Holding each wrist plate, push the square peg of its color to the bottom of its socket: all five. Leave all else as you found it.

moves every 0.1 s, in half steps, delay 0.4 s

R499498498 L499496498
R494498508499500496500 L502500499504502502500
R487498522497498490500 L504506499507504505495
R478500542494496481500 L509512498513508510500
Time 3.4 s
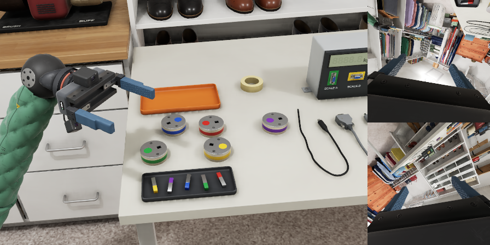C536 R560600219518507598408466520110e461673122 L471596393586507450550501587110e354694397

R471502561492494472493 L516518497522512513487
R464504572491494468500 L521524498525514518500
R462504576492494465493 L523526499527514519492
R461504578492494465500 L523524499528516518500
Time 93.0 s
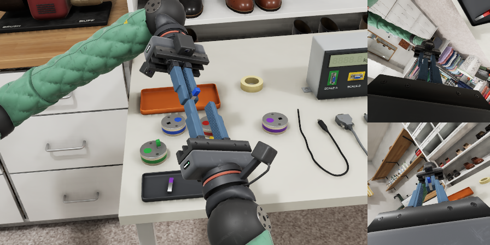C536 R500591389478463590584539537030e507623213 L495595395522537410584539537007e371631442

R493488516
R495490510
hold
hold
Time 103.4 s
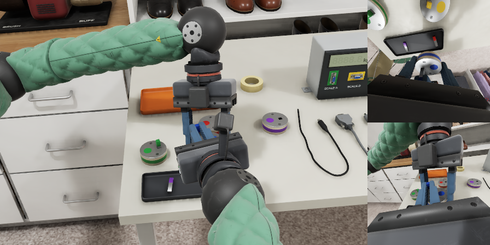C536 R498611398478514597597492523007e507573221 L503622396501592461595486471059e385606448

hold
hold
hold
hold
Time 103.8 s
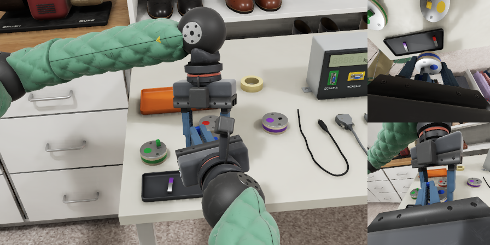C536 R498611398478514597597493523007e508575221 L503622396502592461595486472059e385606448

R499498498
R499502498503500500500
R497504497
R499508496
R499506498
R499504498
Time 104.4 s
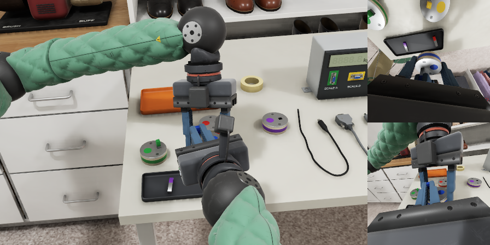C536 R498611398478514597597492523007e507574221 L503622396502592461595486472059e385606448

hold
hold
hold
hold
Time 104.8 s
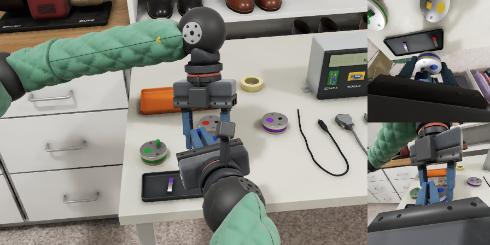C536 R499613397478513597597493523007e508578220 L503622396502592461595486471059e385606448

hold
hold
R496498498502500499510
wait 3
R499496496
R501494483
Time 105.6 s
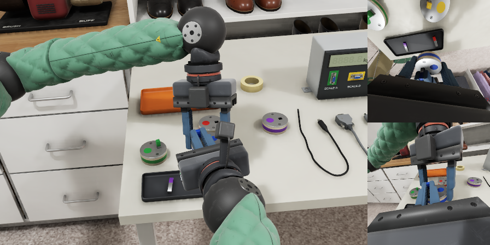C536 R499613397478513597597492523007e508578220 L503622396502592461595486471059e385606448

R506492466500500503500
R508490451500502506500
R509490445499502511500
R505494456498504523500
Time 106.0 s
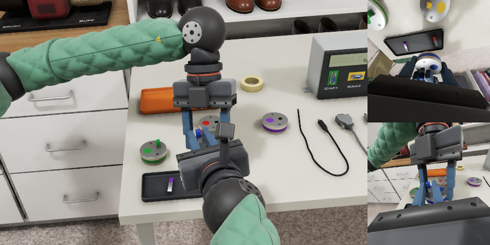C536 R499613397478513597597492523017e508578220 L503622396502592461595486471059e385606448

R502496475499508530500
R499500483499508533500
R497500487497508534500
R495502488497508534500
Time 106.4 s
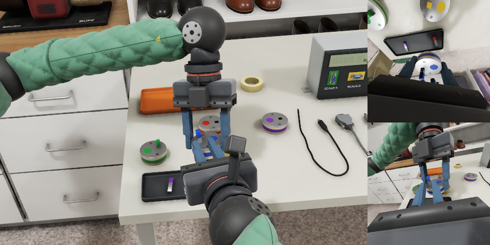C536 R501612387479512597598499521017e510578211 L503622396502592461595486472059e385606448

R494504490497508531534 L496496498
R492504494497508534500
R490506498497508534540
R491506502497508534540
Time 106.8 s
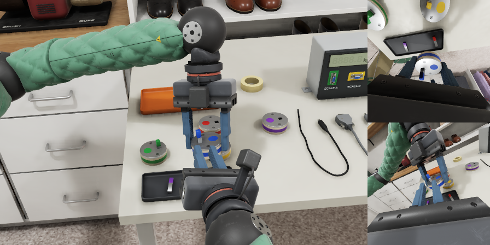C536 R501612384483509598596524515017e511585205 L503622396502592461595486472059e385606448

R493506504497510534500
R494502505497510534500
R495502507499508533500
R495500510499508533500
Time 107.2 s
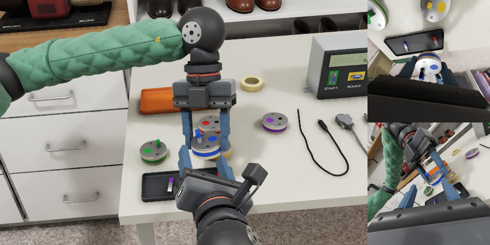C536 R500614383487507599587548508073e512596202 L502622396502592461595486471059e384606448

R495500510499510533500
R495500510499510533500
R496500508499508533500
R496498508497508534500
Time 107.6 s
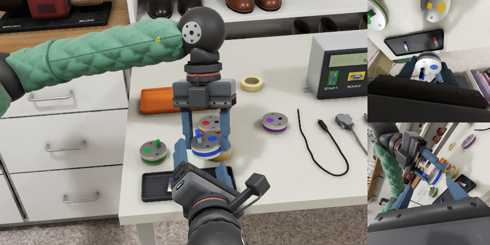C536 R499616384492507599572569501084e510613203 L502622396502592461595486472059e384606448

R496498508497508534500
R496498511497510534500
R499498511499510533500
R498498513499508530500
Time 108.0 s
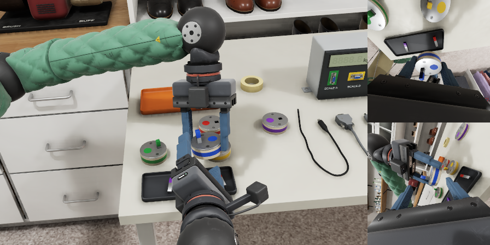C536 R499616387497507600552585496084e505634207 L502622396502592461595486472059e384606448

R499500511498508528500
R499498511498508525500
R497498515500506521500
R498500525
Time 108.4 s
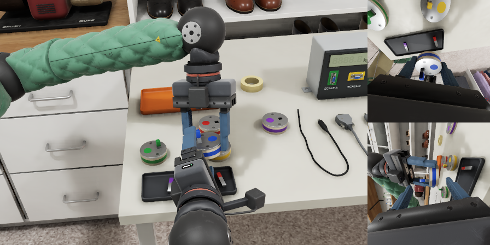C536 R499617390501509600528596491084e498649214 L502622396502592461595486471059e384606448

R497500531
R499498524
R500498516
hold
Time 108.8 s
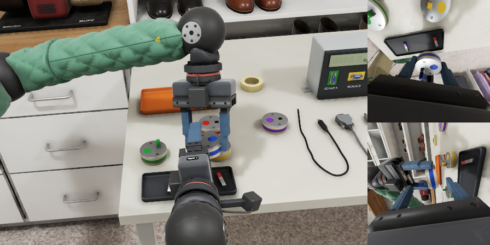C536 R499618393504511599510599489084e493657220 L502622396502592461595486471059e384606448

hold
R497496497500500500460
R497496500500500500460
R497496500500500500460
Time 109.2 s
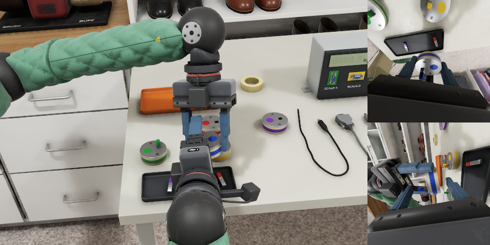C536 R500618398504511599511599489084e492656226 L502622396501592461595486471059e385606448

R497498497500500500460
R497494497500500500460
R497494497500500500460
R496494498500500500460
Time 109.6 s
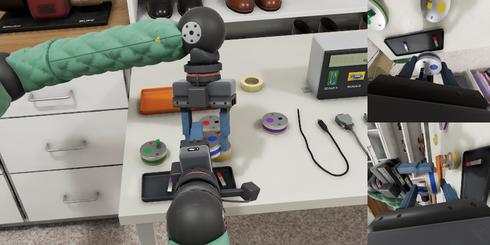C536 R499618399504511599511599489049e492656226 L502622396502592461595486472059e385606448

hold
hold
hold
hold
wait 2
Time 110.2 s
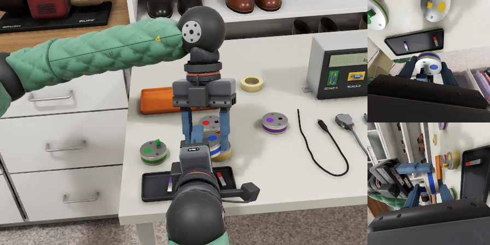C536 R500618398504511599510599488043e492656226 L502622396501592461595486471059e385606448

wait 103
R497496497
hold
hold
hold
R497496497500500500519
hold
hold
L499496498
hold
R497494484
R496492467
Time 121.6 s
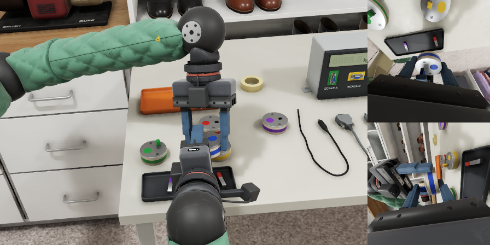C536 R499618398504511599510599488058e492656226 L502622396501592461595486472059e385606448

R499490440499498498500
R505488422496496498497
R534488429487492498500
R565488450478488495500e563382444
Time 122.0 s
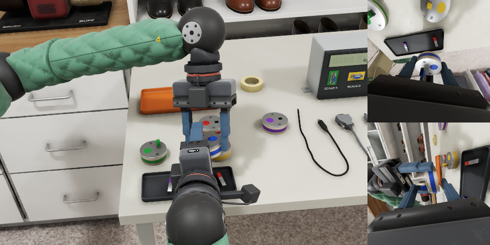C536 R500618396504511599510599488062e492656225 L503622396502592461595486471059e385606448

R586488469472486495492e557368468 L493498511
R593488477471484493483e540384492 L488502526501498502500
R593486479469484492500e523416515 L478506548503494503500
R590488479469484495491e512440532 L469510568504490505500
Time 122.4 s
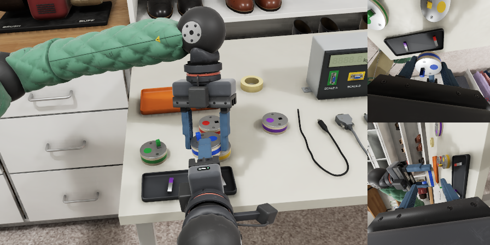C536 R505616382501518598512598482059e498651211 L502622396502592461595486472059e385606448

R578488481476486497500e507452536 L463512581504486505500
R568486482482490497497e504462536 L460514589507484505500
R547492487487494498500 L461514588508484506500
R533492490493498498500 L460514589509484508500
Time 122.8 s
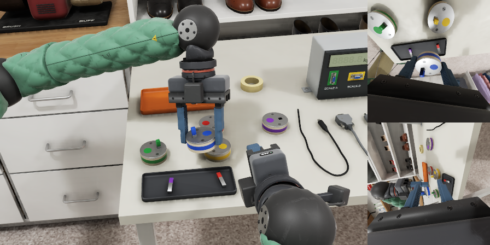C536 R525615377491539592520591463033e507627206 L499624404501593462596488474059e381610447

R515496496 L465514582506486508500
R503496497499500498500 L467514572505488506500e479506497
L472520563507488505500e482504497
L477526553505490503500
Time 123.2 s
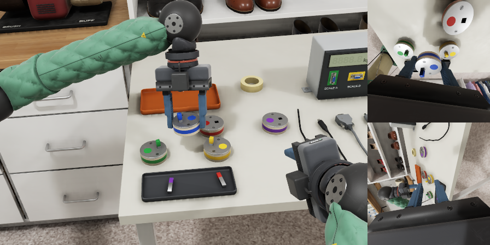C536 R539613374486550585524585454030e508618211 L491628423501594467599493486059e373619445

L484532534503494503500
L490536516503496503500
L495534507
L498528501
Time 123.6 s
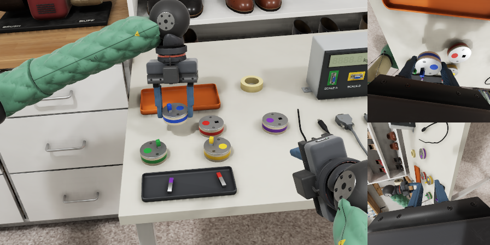C536 R541613374486551585525585453030e509617211 L485633439500596470600498495059e367623444

L497518497
L497510497
L499502498
hold
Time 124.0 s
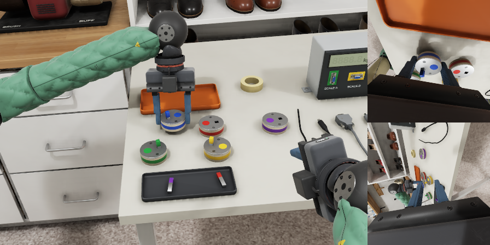C536 R541613374486551585525585453030e509617211 L483641443499596472600500497059e364626443

hold
R482494497502498496500 L499498498502500499519
R465490493504498492500
R444486490506498485500
R422480485509494479500 L499496498
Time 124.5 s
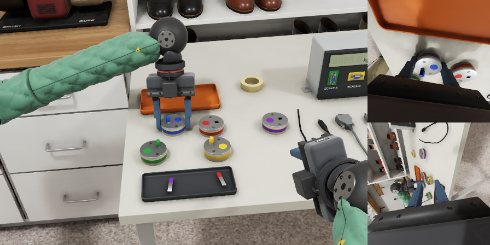C536 R541613374486551585525585453030e509617211 L483644443500596471600500497059e363627443

R409476482511494475500 L497480500
R404476482509494474500 L497464500
R404476482509492474500 L499440498
R406478482509492474500 L502424493501498502500e527470511
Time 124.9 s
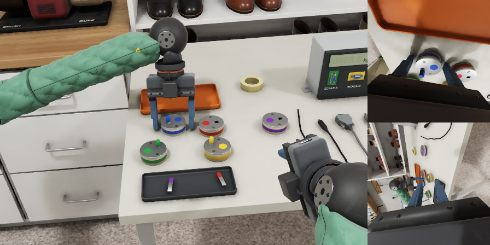C536 R536612373487550585529584455030e509617207 L483644443500596472600499497076e363627442

R419482485509494479500 L517430470506494500500e532460513
R434482487507496484500 L530448443510490502495
R454488489505496488500 L539468425513488502500
R468492493504496492500 L541488418514488501485
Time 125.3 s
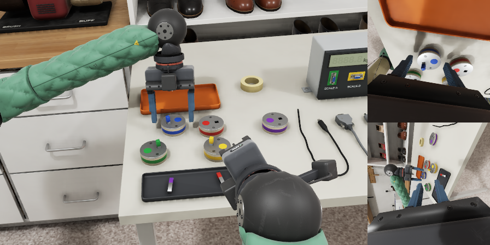C536 R513607370493545589549579463030e510615199 L483637443500596472600499497078e365626443

R485494497 L540502417514486501500
L540506417514484501489
R496496498 L540508417514484501500
L541508415514486501489
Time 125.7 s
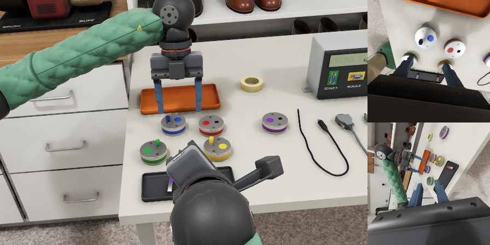C536 R499604367496541591561573469030e510614195 L489626433500598479600501504073e372618445

L540508417511488501500
L536508422511488501490
L533506433508490501500
L526504447504494499500
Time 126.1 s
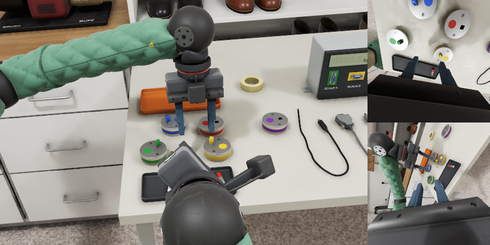C536 R497604367496541591562573470030e510614195 L499628415501599490599501516052e381609447

L516500460503496497500
L509498474502498499500
L504498486
L499498496500500500500
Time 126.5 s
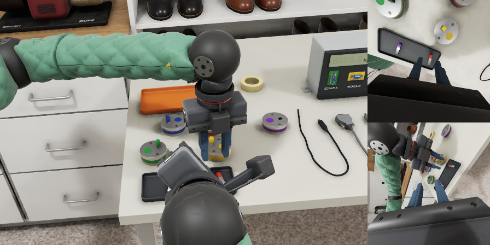C536 R497604367496541591562573470030e510614195 L507631398500600499597501524031e393596448

hold
hold
L499496498
hold
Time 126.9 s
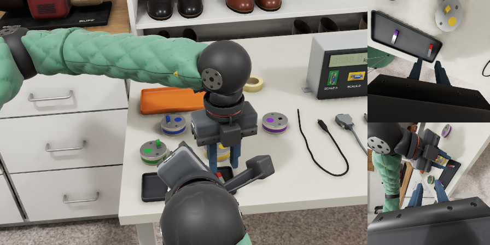C536 R497604367496541591562573470030e510614195 L510631392500600500597500526031e398591447

hold
L499510498500500500483
L499524498
L499534498
L499536498
L497532497
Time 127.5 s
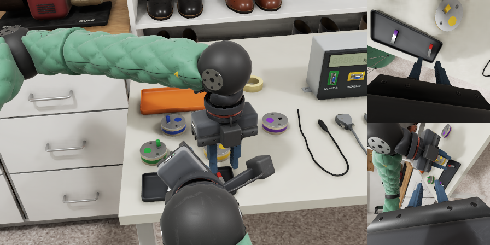C536 R497604367496541591562573470030e510614195 L510632392500600500597500526031e398591447

L497524497
L499514498
L499508498
hold
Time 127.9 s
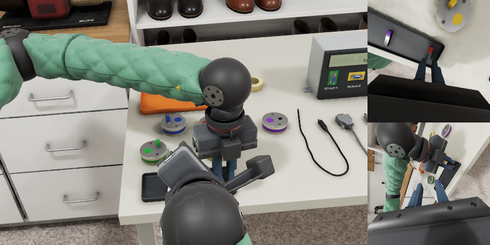C536 R497604367496541591562573470030e510614195 L510640392500600500597500526014e397592447

hold
L497496500500500500486
hold
hold
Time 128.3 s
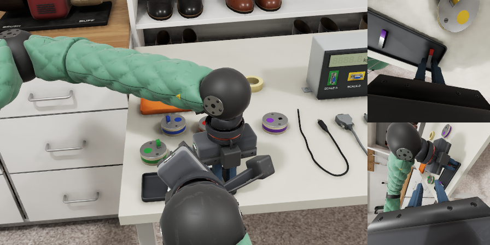C536 R497604367496541591562573470030e510614195 L510644392500600500597500526014e397593447

hold
hold
hold
R512494492 L497480497
R532490486 L496462498
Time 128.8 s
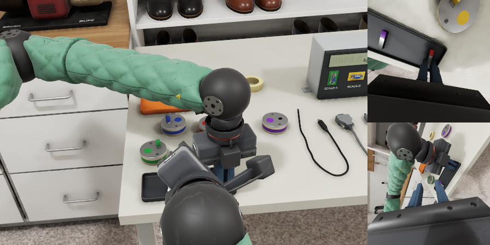C536 R497604367496541591562573470030e510614195 L510644392500600500597500526007e397593447

R557486475 L488448505502512493500
R575484468 L478446514505524488500
R587482466 L467454520507530486500
R590486471 L463464524506532485500
R566506504 L464472525506530485500
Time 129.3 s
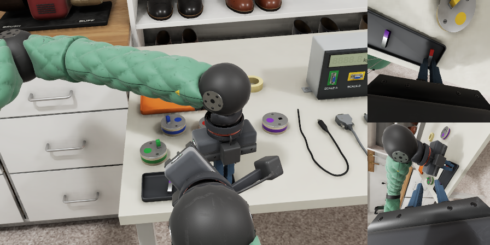C536 R501603365496541591562573470030e511613194 L510640392500600500597500526007e397593447

R541524542499502498500 L464476525507532484500
R498536569 L465480524507532484500e451554492
R465540577 L467480523507530484500e453548490
R450540577 L468480521507532484500
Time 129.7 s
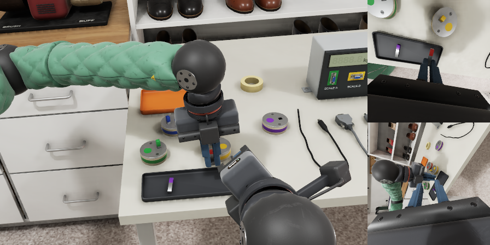C536 R519600359496541591562573470030e511613188 L504631397511599503599489505007e387604448

R450538574 L470480520507532484500
R457534567 L470480520506532485500
R467528557 L470482520506532485500
R478518539 L470480520507532484500
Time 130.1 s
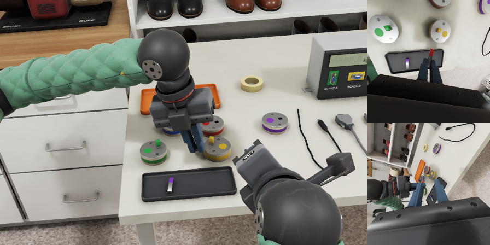C536 R522608372496541591562572470030e510615200 L497627402524597504595477481007e375618446

R491508523 L473478518507530484500
R496502511 L487480506507530484500
L500482494507532484500
L514490486507532486500
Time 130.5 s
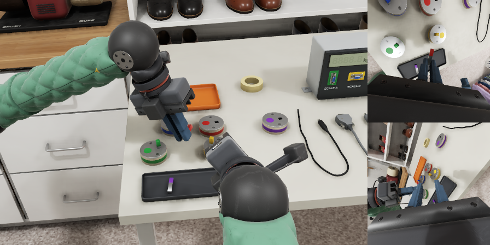C536 R513615386496541591562572470030e508618213 L491623407535594501586468460007e366631442

L522500479506532485500e497506497
L526504475506532482500
L526504475506530482500
L528504474507530484500
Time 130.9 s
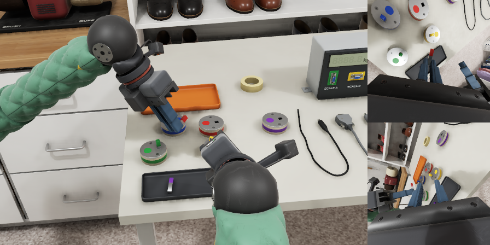C536 R512618391497541591562572470030e507618216 L488620409546589496569461439007e360640438

L529506473506532485500
L531506471506532485500
L532506470506530485500
L532506470506526485500
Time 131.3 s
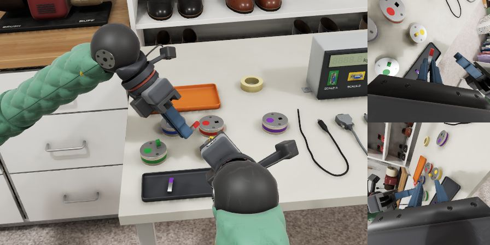C536 R512618391497541591562572469030e507618216 L494621405555582487544457421007e360642437

L529504473504522486500
L523502478502516490500
L516500484500510494500
L506498492
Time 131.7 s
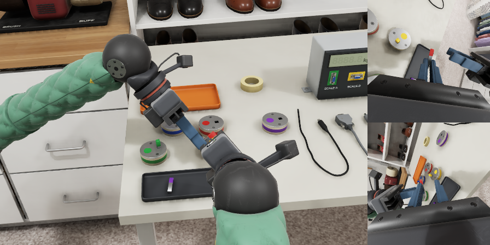C536 R512618391497541591562572469030e507618216 L501623399560577476519458411007e362643437

L500498497502502499500
hold
hold
hold
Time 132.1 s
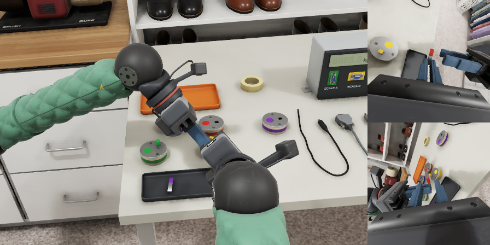C536 R512618391497541591562572469030e507618216 L506624394562573471505459409007e365642438

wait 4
R499502508501502502490
R501508520
R501510526
R500508521
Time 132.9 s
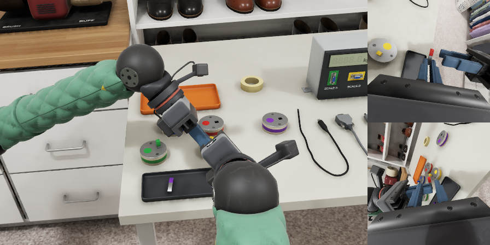C536 R512618391497541591562572469030e507618216 L507625394562573470504459409007e365642438

R496506517
R496502508
R497498503
hold
